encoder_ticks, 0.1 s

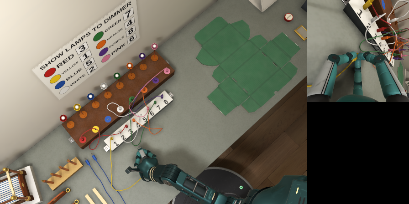R joints 5 -7 106 16 -59 77, 492 -77 798, 58 -50 -64, -33 -87 38, 6, tips 0 -13 152, 6 4 149, -12 7 152. Torso joints 677. Base. Camera 352 89 2211, 13 -27 -96, -91 -41 0
2106,1967,3252,2226,1379,2927,6,0,-13,152,6,4,149,-12,7,152,677,0,0,2048

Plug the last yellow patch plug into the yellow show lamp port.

2106,1967,3268,2224,1363,2932,0,0,-11,151,8,5,150,-9,5,150,677,0,0,2048
